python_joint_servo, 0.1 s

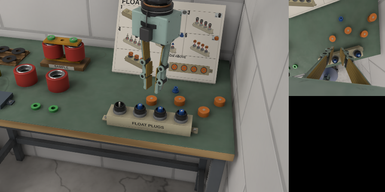R joints 32 46 89 0 47 -7, 758 -459 119, -1 0 -100, -42 -91 0, 29. Torso joints 163. Base. Camera -65 -571 661, 80 14 -58, 18 -98 2
arm.servo_j([0.561, 0.797, 1.545, -0.004, 0.812, -0.125])
arm.gripper.move(0.029)
torso.move(0.163)
base.move(0.000, 0.000, 0.000)

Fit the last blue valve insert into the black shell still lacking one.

arm.servo_j([0.555, 0.853, 1.423, -0.004, 0.868, -0.120])
